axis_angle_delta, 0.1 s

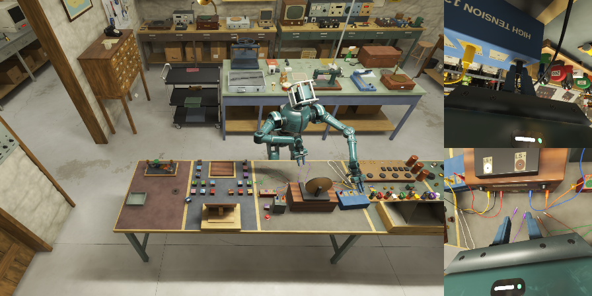R 486 -146 1053, 44 13 -89, -1 -99 -15, 31. L 754 285 899, 75 9 -65, -10 99 2, 11. Base. Camera 1551 -1059 2500, -69 16 -71, 25 97 -2

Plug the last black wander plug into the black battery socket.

right position: 0.0 0.0 0.1; rotation: -0.02 -0.60 -0.80 0.1
left position: 0.0 0.0 0.2; rotation: 0.14 0.99 0.08 0.3; gripper: 0.0
base: 0.0 0.0 0.0
